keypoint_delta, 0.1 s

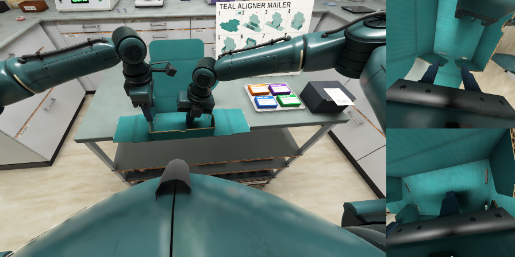R -16 425 370, -23 97 6, 97 23 12, 0. L -141 362 359, 0 100 4, 9 4 -100, 53. Base. Head -5 52. Camera 1321, 0 79 62, 100 0 0

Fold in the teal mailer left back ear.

R501514501502500498502500498 L499508502500498513502501480 B500500500 E500500
